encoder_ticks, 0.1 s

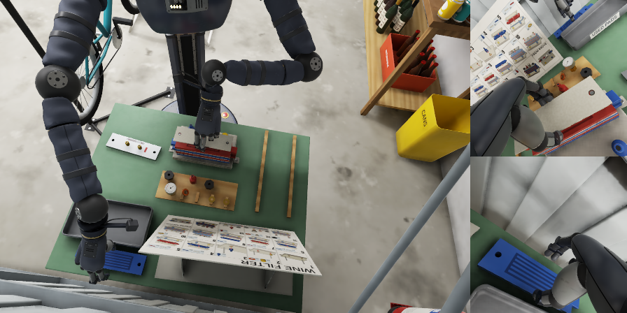R joints 74 25 -111 35 72 -34 55, 742 -344 838, 0 0 -100, 93 -38 0, 60, tips 15 10 125, 24 85 125, 7 86 125, -10 40 66, -21 39 59. L joints 52 25 -79 120 22 -86 65, 433 -10 932, 1 1 -100, -93 36 -1, 50, tips 14 -14 124, 23 -79 125, 6 -79 125, -10 -43 56, -22 -42 50. Torso joints 765. Camera 892 -66 1751, -41 16 -90, 21 97 8
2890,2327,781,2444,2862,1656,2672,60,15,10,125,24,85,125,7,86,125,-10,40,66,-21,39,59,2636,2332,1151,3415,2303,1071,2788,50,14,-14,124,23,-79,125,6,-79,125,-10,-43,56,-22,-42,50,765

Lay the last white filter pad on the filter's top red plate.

2881,2323,780,2440,2854,1663,2681,62,15,9,125,24,86,125,7,86,125,-10,40,65,-21,40,59,2632,2332,1148,3411,2297,1076,2788,36,18,-45,116,23,-62,123,5,-63,121,-10,-43,55,-21,-41,51,765
